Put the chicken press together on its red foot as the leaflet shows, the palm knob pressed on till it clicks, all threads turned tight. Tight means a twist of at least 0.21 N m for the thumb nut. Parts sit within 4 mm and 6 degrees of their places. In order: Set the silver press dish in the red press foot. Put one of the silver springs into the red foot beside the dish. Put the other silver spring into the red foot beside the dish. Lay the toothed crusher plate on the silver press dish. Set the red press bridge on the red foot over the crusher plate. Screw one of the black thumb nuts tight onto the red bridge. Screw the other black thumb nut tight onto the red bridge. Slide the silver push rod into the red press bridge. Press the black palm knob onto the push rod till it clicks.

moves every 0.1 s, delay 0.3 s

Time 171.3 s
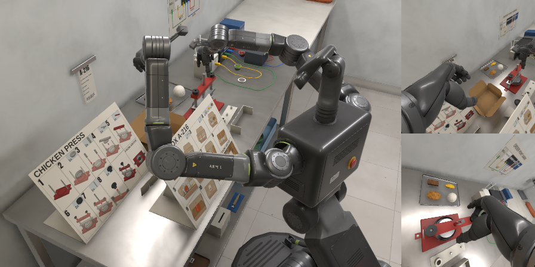C541 R507702591499600500460500592062t515495625i519599626m505545588r490540566l479539560e596668568 L468652502518591537565517426051t515486624i521421626m504421625r488420622l472419609e480673416

Rt500499500
R503497495500498500500t500505501i500490502
R506494487500495500500t500510501i500484502
R510492476500490500500t500514501i500485501
R515493466500485500500t500511501i500496500
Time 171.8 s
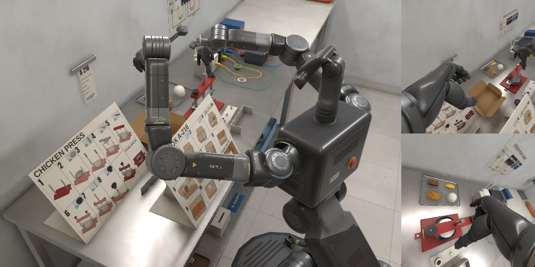C541 R507702591499600500460500592072t515488623i515606624m506544574r490540566l479539560e596668568 L468652502518591537565517426051t515486624i521421626m504421625r488420622l472419609e480673416

R518498461499481500500t500506499i500498500
R519504460499479500500t500499499
R517510464499479500500i500493500m500500499r500500499l500500499
R515516467500479500500t500501500i500499500m500499500r500499500l501500500
R513520470500478500500i500499500m500499500r500499500
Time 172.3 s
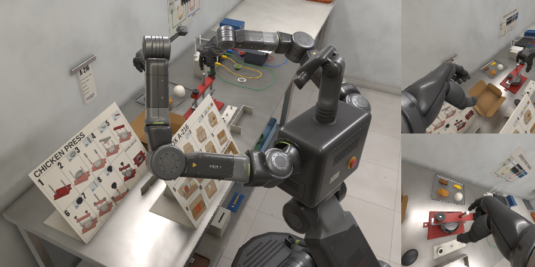C541 R512700578499600499442500581049t515503625i515590626m506544574r490540566l479539560e606666573 L468652502518591537565517426051t515486624i521421626m504421625r488420622l472419609e480673416

R511524472500478499500t500508500i500495500m500500499r500500499l500500499
R509527474499479499500t500502500i500502500m500501500r500501500l500500501
R507530476499479500500t500502500i500498500l500501500
R505533478499479500500t500498500i500504500m500500501r500500501l500500501
R503536480500479500500
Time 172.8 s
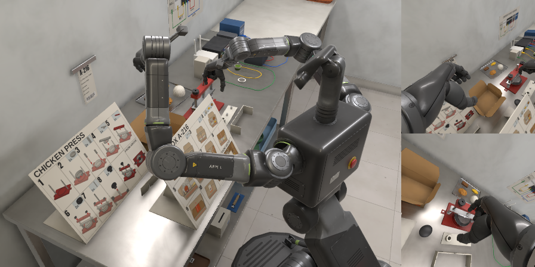C541 R518708564500600500419500559045t515505625i515586626m506543574r490540566l479539559e612671577 L468652502518591537565517426051t515486624i521421626m504421625r488420622l472419609e480673416

R500540481500479500500
R497542482500479500500
R495545483499479500500
R493547484499479500500
R493544486500481501500
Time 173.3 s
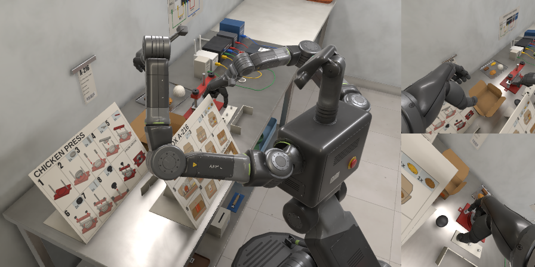C541 R519724554500600500404500528045t515505625i515588626m506544574r490540566l478539560e615681581 L468652502518591537565517426051t515486624i521421626m504421625r488420622l472419609e480673416

R494535489500486501500
R496522492500491501500
R499510496
hold
hold
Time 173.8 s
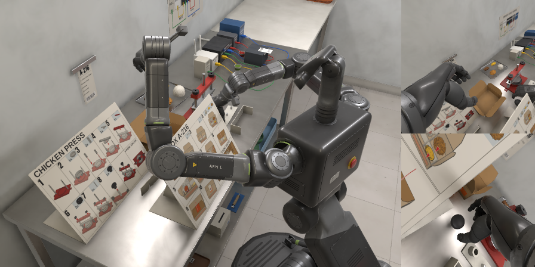C541 R516745547501600500400501497046t515505625i515588626m506544574r490540566l478539560e612694581 L468652503518591537565517426051t515486624i521421626m504421625r488420622l472419609e480673416

R501507500i500499500
R500514500t500502500i500497500
R501517500
R501512500i500497500
R501507499t500502500i500496500
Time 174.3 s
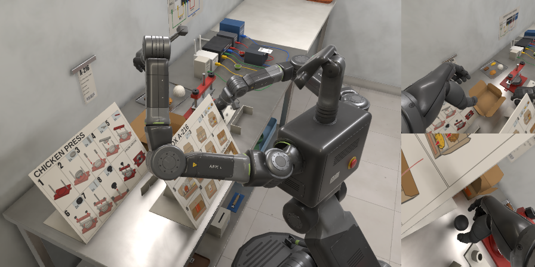C541 R515750546500600500400500494045t515505625i515588626m506544574r490540566l478539560e611697581 L468652502518591537565517426051t515486624i521421626m504421625r488420622l472419609e480673416

R501503499t500502500
Rt500502500i500496500
R502500500t500502500i500496500
Rt500503500i500495500
Ri500495500
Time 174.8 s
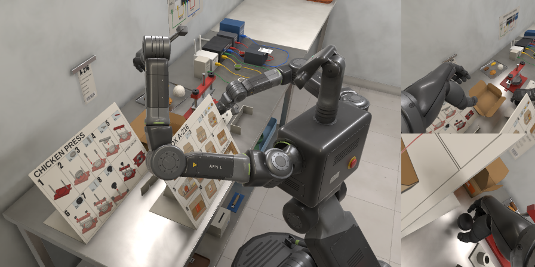C541 R515754546500600500400500494040t515508625i515582626m506544574r490540566l478539560e611699581 L468652502518591537565517426051t515486624i521421626m504421625r488420622l472419609e480673416

Rt500503500i500494500
R501499500t500503500i500494500
Rt500504500i500494500
Rt500504500i500493500
Rt500500499i500498500
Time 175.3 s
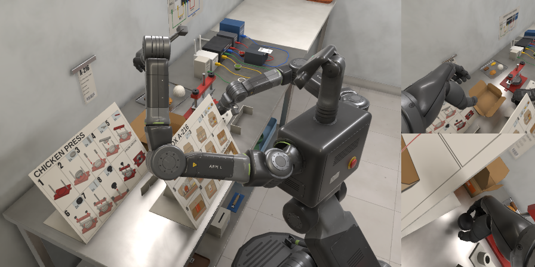C541 R515755546500600500400500494033t515511625i515576626m506543574r490540566l478539560e611699581 L468652502518591537565517426051t515486624i521421626m504421625r488420622l472419609e480673416

Rt500508499i501491498m500500499r500500499l500500499
Rt501516498i502484496m500500497r500500497l501500497
Rt501522497i502480494
Rm500500497r500500497l501501497
Rt502523496i503479494m500500497r500500497l501501497
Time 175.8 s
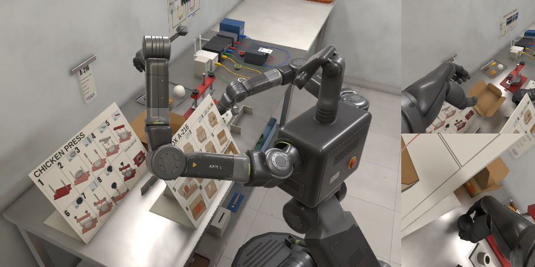C541 R515755546500600500400500494029t515513624i515570626m506543574r490540566l478539559e611699581 L468652502518591537565517426051t515486624i521421626m504421625r488420622l472419609e480673416

Rt501523496m500500497r500500497
Rm500500497r500500497l500500498
R501497500m500500497r500500497l500500498
R501490500500501501500
R502479502500503501500t502523496m500500497r500501497l500501498
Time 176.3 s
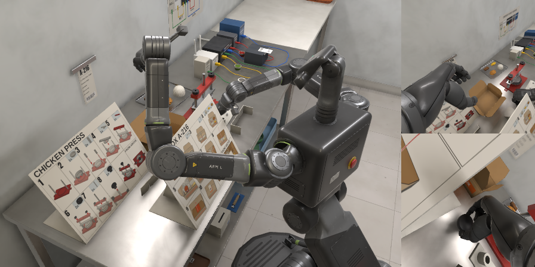C541 R515755546500600500400500494027t515514625i516569626m506544569r490540561l479540555e611699581 L468652502518591537565517426051t515486624i521421626m504421625r488420622l472419609e480673416

R503464507500509500500
R503451514500514500500
R503444521500518500500m500501498r499501499l500501499
R503443526500519500500
R502444530500519499500
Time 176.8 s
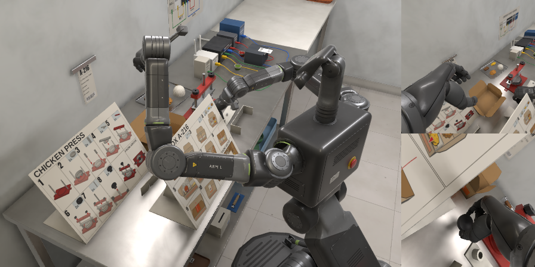C541 R515746548500600500400500501027t515514625i516569626m506544565r491541557l479541552e611696581 L468652503518591537565517426051t515486624i521421626m504421625r488420622l472419609e480673416

R501445532500519499500r500502499
R500448534500519499500
R498449537500520500500
R496452540500521500500
R494455543501521500500
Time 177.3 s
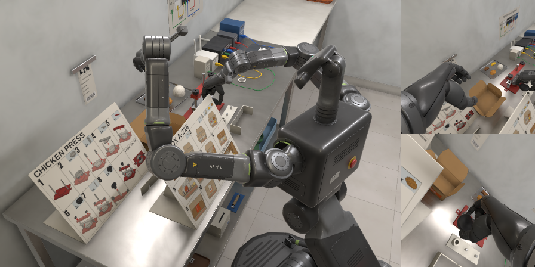C541 R515718562501600499406501534028t515514625i516569626m506545563r490543556l478542551e613679580 L468652503518591537565517426051t515486624i521421626m504421625r488420622l472419609e480673416

R490461546501520500500
R487468548501518500500
R485481545500512500500
R485494537t503523496i502479494
R490504523
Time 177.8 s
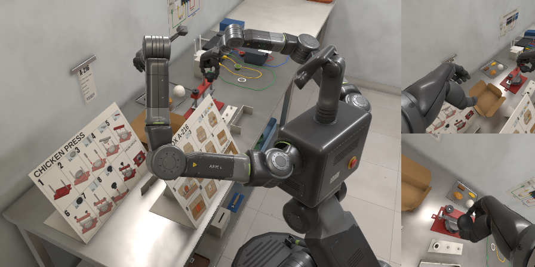C541 R512700581501600499420501560028t515514625i516569626m506545563r490543556l478542551e609671576 L468652502518591537565517426051t515486624i521421626m504421625r488420622l472419609e480673416

R496507509
R501505502
hold
hold
hold
